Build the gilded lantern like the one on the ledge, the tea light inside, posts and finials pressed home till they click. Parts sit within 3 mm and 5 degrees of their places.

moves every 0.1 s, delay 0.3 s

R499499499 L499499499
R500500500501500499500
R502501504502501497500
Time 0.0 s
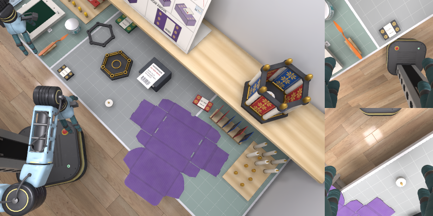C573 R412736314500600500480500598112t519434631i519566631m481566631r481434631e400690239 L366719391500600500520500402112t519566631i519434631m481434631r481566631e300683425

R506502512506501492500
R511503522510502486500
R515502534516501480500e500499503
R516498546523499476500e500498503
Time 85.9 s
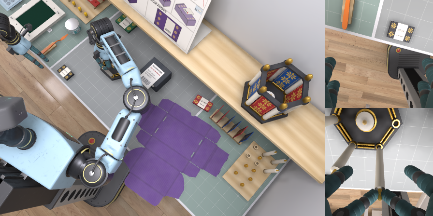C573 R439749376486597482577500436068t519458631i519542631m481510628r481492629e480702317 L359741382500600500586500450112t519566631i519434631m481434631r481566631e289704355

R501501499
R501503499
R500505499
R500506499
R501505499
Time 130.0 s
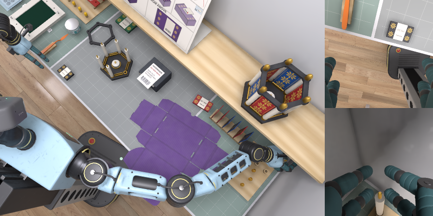C573 R630750269586550489487500401015t519484631i519515631m481516631r481485631e515710242 L359740381500600500586500450112t519566631i519434631m481434631r481566631e289704355

Rt500505500i500496500m500496500r500504500
R499499499t500505500i500496500m500496500r500504500
Rt500504500i500496500m500501500r500499500
Ri500496500m500501500r500499500
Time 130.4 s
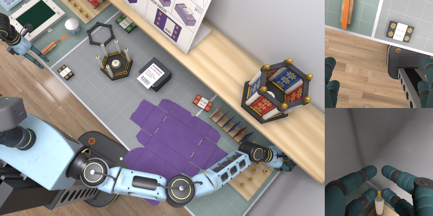C573 R630751269586550489488500401003t519491631i519511631m481511631r481490631e515710242 L359740381500600500586500450112t519566631i519434631m481434631r481566631e289704355

R499496500t500501500i500499500m500498500r500502500
R499491500t500504498i500496498m500493498r500507498
R499484500i500495498
R498479499m500493498
R498482499i500495498
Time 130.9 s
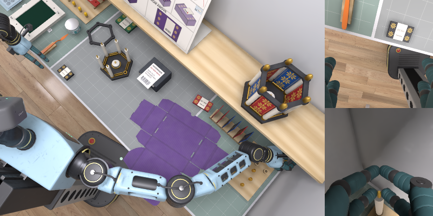C573 R630751269586550489487500401000t519494632i519508631m481511631r481490631e515710242 L359740381500600500586500450112t519566631i519434631m481434631r481566631e289704355

hold
hold
hold
hold
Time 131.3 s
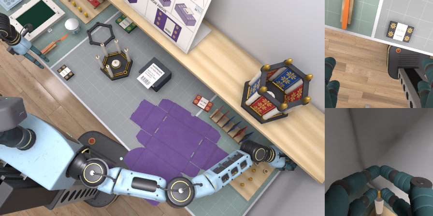C573 R629745269586550489487500401000t519495631i519508631m481509632r481491631e514708240 L359740381500600500586500450112t519566631i519434631m481434631r481566631e289704355

Ri500496498
hold
Rm500494497
R494498499
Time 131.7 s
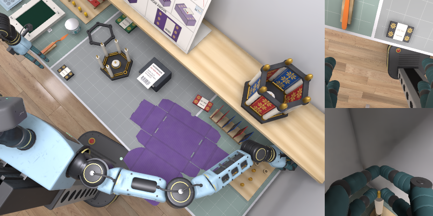C573 R630744269586550489487500401000t519495631i519508631m481509632r481491631e514708240 L359740381500600500586500450112t519566631i519434631m481434631r481566631e289704355

R482496496
R467494493t500502499i500496498
R450491491501498500500
R439488492501496500500
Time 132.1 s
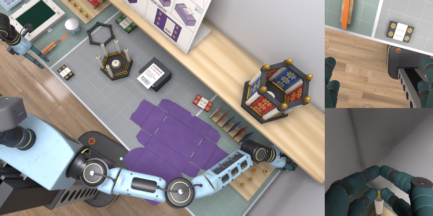C573 R629744269586550489488500401000t519495631i519508631m481509631r481491631e514708238 L359740381500600500586500450112t519566631i519434631m481434631r481566631e289704355

R432485497500494500500
R430484505500492500500
R430484514500491500500e472504463
R433485524500491501500e477505472
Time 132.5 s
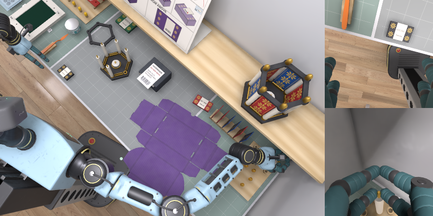C573 R616742267586550491489500401000t519495631i519508631m481509631r481491631e509709225 L359740381500600500586500450112t519566631i519434631m481434631r481566631e289704355

R436487532500490501500
R440488539500490501500
R443489543500490501500i500497499
R445489547500490500500
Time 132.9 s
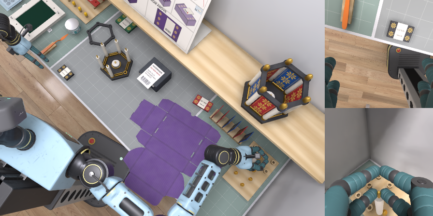C573 R591737272587549500500500400000t519495631i519508631m481509631r481491631e498710210 L359740381500600500586500450112t519566631i519434631m481434631r481566631e289703355

R447490549500490500500
R448490551500490500500
R449491552500490501500t500502499
R449491552500489501500
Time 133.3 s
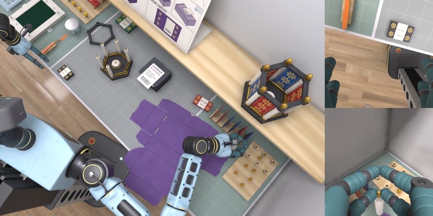C573 R573734287586549509511500401000t519495631i519508631m481509631r481491631e499709210 L359740381500600500586500450112t519566631i519434631m481434631r481566631e289703355

R449491552500489501500
R449491551500489500500
R450491551500490500500
R449492551501490500500
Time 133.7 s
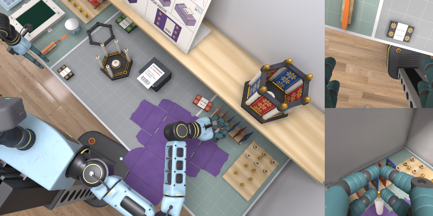C573 R558731302585550518521500402000t519495631i519508631m481509631r481491631e503708216 L359740381500600500586500450112t519566631i519434631m481434631r481566631e289704355

R449492550501490500500e520492550 Le500500499
R447492548500489500500
R446491546500489500500
R444492543500489500500
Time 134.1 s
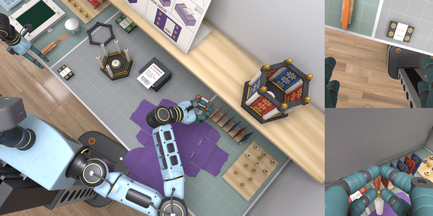C573 R540728321582550529533500406000t519495631i519508631m481509631r481491631e512707233 L359740381500600500586500450112t519566631i519434631m481434631r481566631e289704355

R441493540500489501500
R439494538500489500500
R437495535500489500500e498489558
R436496534500489500500e493489560
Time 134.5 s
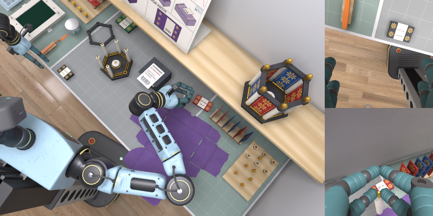C573 R522726337578550538544500410000t519495631i519508631m481509631r481491631e516703251 L359740381500600500586500450112t519566631i519434631m481434631r481566631e289703355

R436496533500489501500e487479558
R436498532500489501500e481471556
R436500531500489500500e475464553
R437503531500489500500e471469551 Le499502502
